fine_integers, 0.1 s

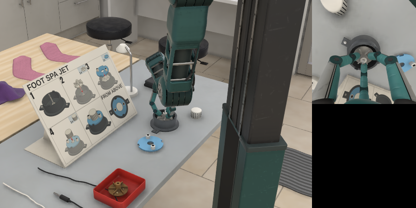R 55 -415 53, 0 0 -100, 63 78 0, 25, tips 0 -21 153, 17 10 152, -18 11 153. Base. Camera 307 983 899, -13 -86 -50, -99 14 2
5534,-41484,5345,10445,29628,0,2464,0,-2062,15266,1743,1007,15212,-1829,1056,15260,0,0,0

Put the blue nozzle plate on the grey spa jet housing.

5533,-41493,7235,10443,29630,10,2509,0,-2072,15265,1715,959,15215,-1831,1026,15314,21,0,-2
